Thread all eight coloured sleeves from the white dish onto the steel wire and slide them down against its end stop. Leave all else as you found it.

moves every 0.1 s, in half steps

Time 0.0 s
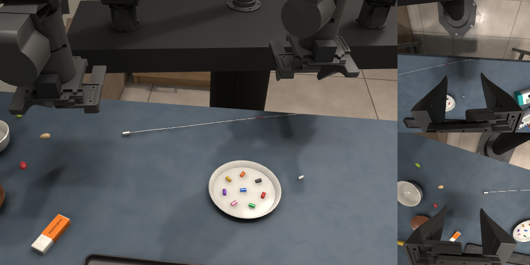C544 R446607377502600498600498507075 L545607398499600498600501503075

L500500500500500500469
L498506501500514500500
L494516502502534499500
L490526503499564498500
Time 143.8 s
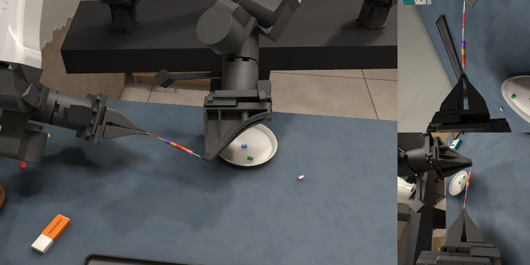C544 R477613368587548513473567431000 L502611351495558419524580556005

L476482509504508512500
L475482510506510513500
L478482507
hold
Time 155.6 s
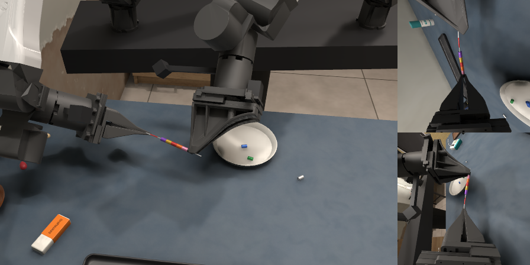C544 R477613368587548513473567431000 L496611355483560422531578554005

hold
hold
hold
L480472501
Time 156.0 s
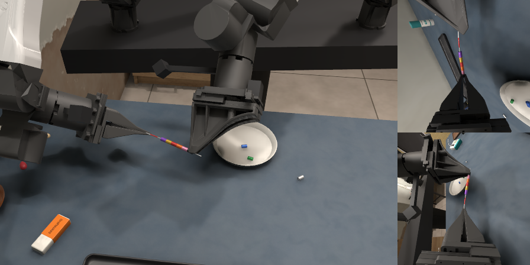C544 R477613368587548513473567431000 L496611355483560422531578554005

hold
hold
hold
hold
hold
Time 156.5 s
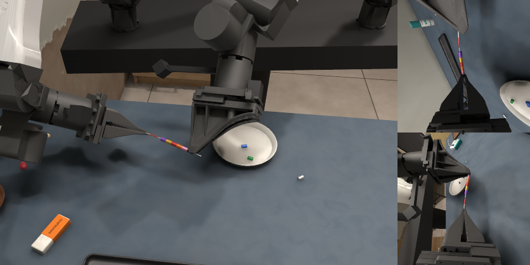C544 R477613368587548513473567431000 L496611355483560422531578554005

hold
hold
hold
L480472501495506507521
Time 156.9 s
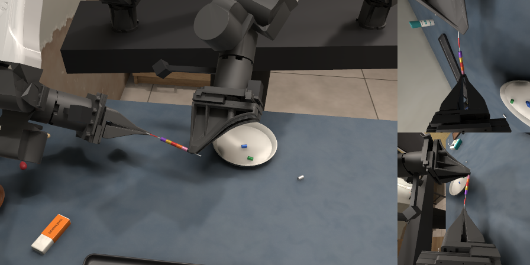C544 R477613368587548513473567431000 L496611355483560422531578554005

hold
hold
hold
hold
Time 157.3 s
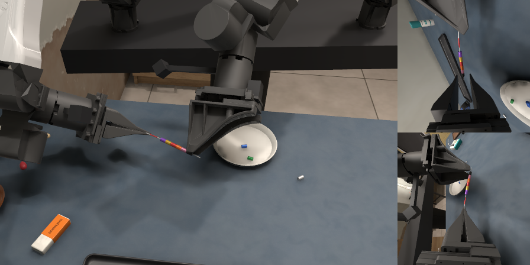C544 R477613368587548513473567431000 L496611355483560422531578554026

hold
hold
hold
L505454506
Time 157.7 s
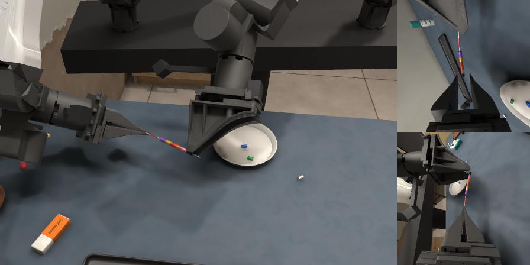C544 R477613368587548513473567431000 L496611355483560422531578554026

L527442514494510502500
L540446524499530480500
L540458534502556455500
L535494534507580433500
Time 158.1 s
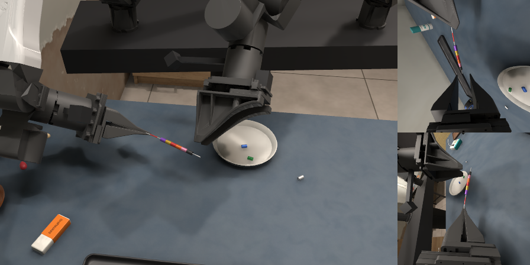C544 R477613368587548513473567431000 L500608358480562424543575550026

L537546547515598413486
L536572558521612404500
L538582567522622406500
L543588570523628407500
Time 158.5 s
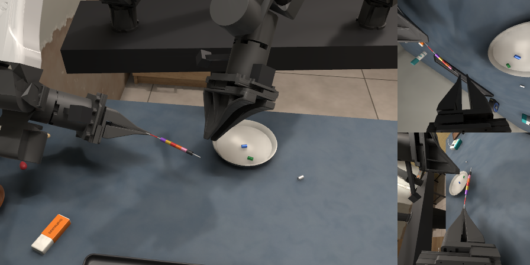C544 R477613368587548513473567431000 L503611361475572435584550523012

L556588573524632412500
L562572571523636417500
L561550564521638427500
L557534555518642437500
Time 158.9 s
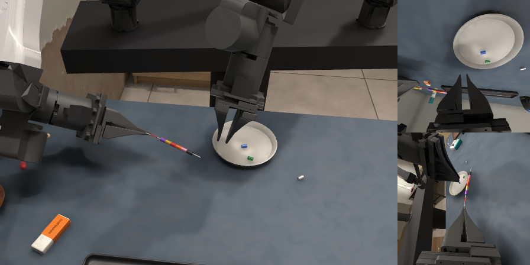C544 R477613368587548513473567431000 L509618368473585455595516473012

L554526549517646445500
L553528544517648453500
L552532543517648461500
L546536538516638469500
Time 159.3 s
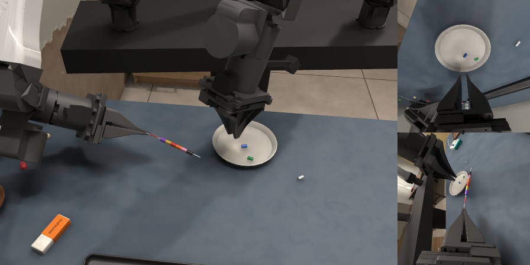C544 R477613368587548513473567431000 L514618371470592475563499423012

L536542532515626478500
L533554535517602483500
L531564539520580487500
L529558536518554491500
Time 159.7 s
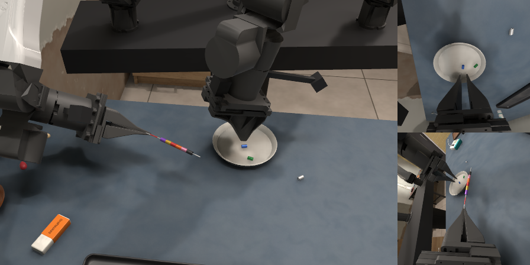C544 R477613368587548513473567431000 L518623374471595492523499403012

hold
L517536522
hold
L515530519512508496500
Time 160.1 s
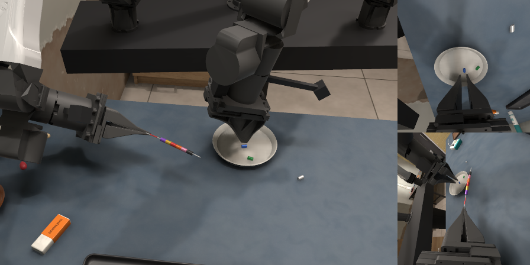C544 R477613368587548513473567431000 L518624375471595496514500401012

hold
hold
hold
hold
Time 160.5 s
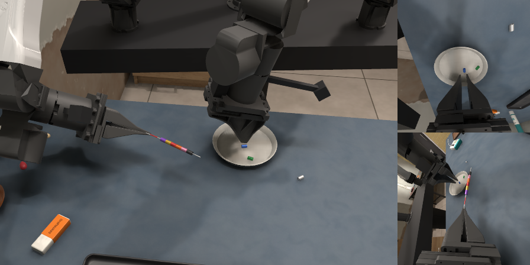C544 R477613368587548513473567431000 L518624375470595496513500401012

hold
L510532512510504497500
L504534505507506499500
L497538500506508501500
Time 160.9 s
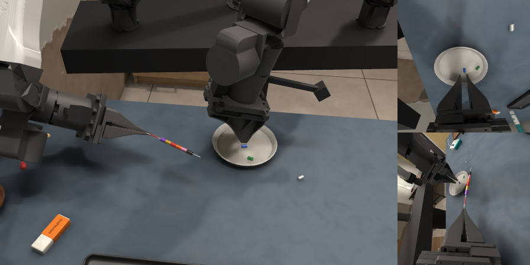C544 R477613368587548513473567431000 L518624375470595496513500401012

L492542493502508503500
L487540490501508504500
L483534485498508507500
hold
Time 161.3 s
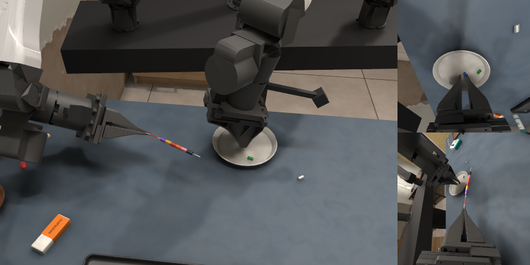C544 R477613368587548513473567431000 L518628375471596497510500401012

hold
hold
hold
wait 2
L491522492
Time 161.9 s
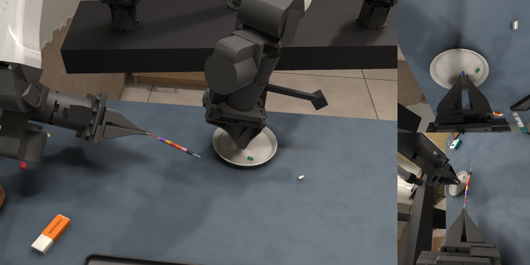C544 R477613368587548513473567431000 L518628374470595496509499400012

L491524492
L491526492
hold
L492526493
hold
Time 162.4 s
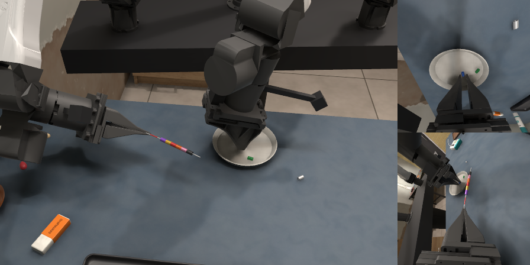C544 R477613368587548513473567431000 L517628374470595496509499400012

hold
hold
hold
hold
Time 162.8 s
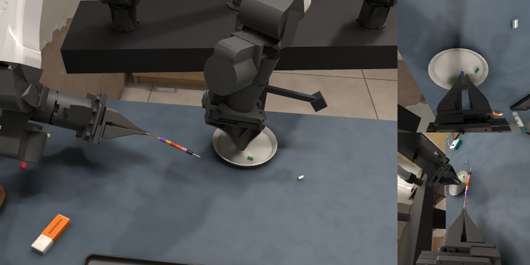C544 R477613368587548513473567431000 L517628374469595496509499400012

L495522497502502503488
L499514498501502502500
L503506500502502499500
L504506502
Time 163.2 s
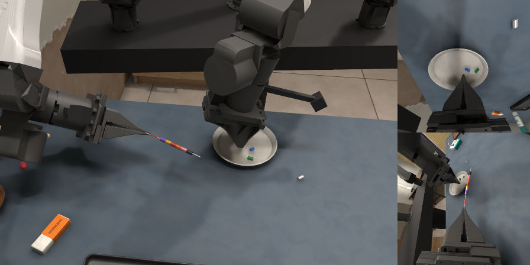C544 R477613368587548513473567431000 L517628374469595496509499400000

hold
L504506502
hold
hold
hold
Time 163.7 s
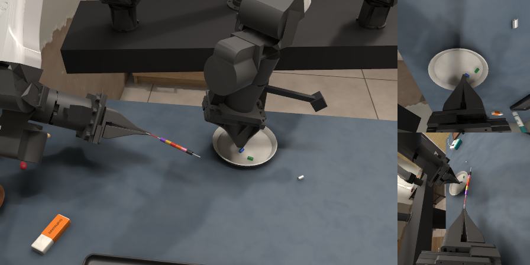C544 R477613368587548513473567431000 L517628374469595496509499400000

L508494501501484494500
L512484498502464490516
L511476494501434492500
L507472484501408494500
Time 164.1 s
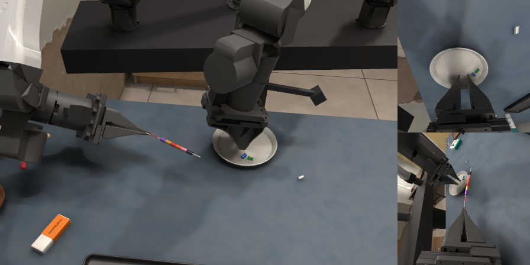C544 R477613368587548513473567431000 L518627374471596493522499403016

L500474477497398500500
L494478474495398504500
L489480470492412506500
L484482467491426507500
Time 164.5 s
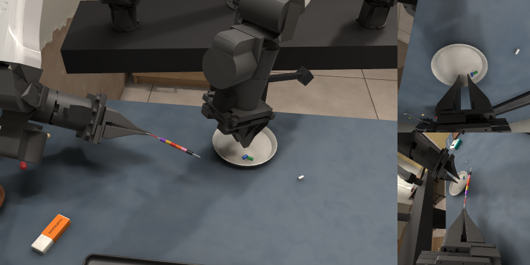C544 R477613368587548513473567431000 L518625373478596484559500419016

L483482465488446507500
L482484468488464507500
hold
L491496479
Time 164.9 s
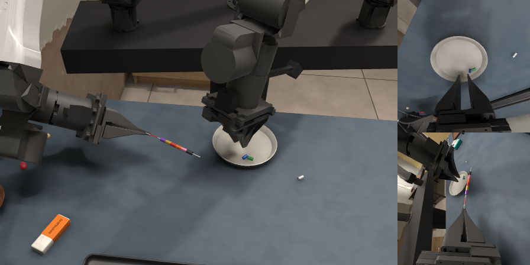C544 R477613368587548513473567431000 L517623371479595478571500430016

hold
hold
L502508480497504500500
L512518480502512499500
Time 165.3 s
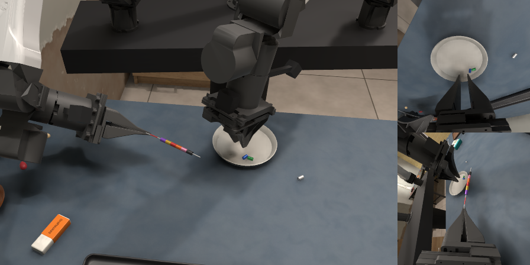C544 R477613368587548513473567431000 L517623371479595478572500431016

L517520479506518498500
L519526482509522498500
L521528491
hold
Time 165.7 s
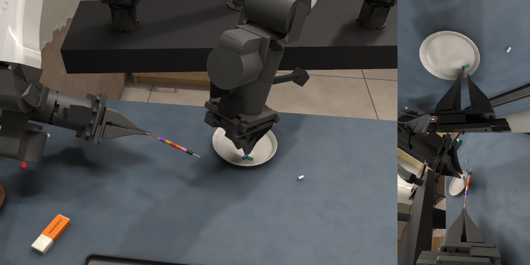C544 R477613368587548513473567431000 L519624367477595478568500426016

hold
hold
hold
L502518509509506498500
hold
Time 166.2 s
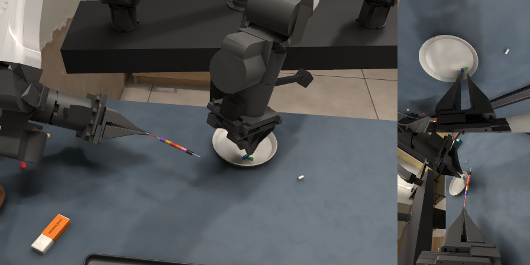C544 R477613368587548513473567431000 L519624367477595480566500425016

hold
L504528515510506497500
L507538518512508496500
L503546513510510497500
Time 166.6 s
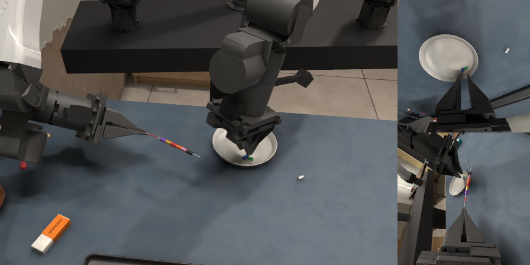C544 R477613368587548513473567431000 L519624367477595480565500424016

L498552507507510499500
L490550498504508502500
L487544490499508506500
L484538487
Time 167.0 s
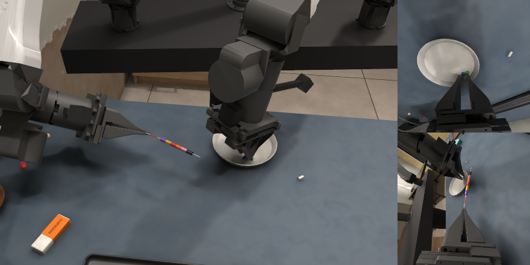C544 R477613368587548513473567431000 L519627367478596482564500423016

hold
hold
L493534498502504503500
hold
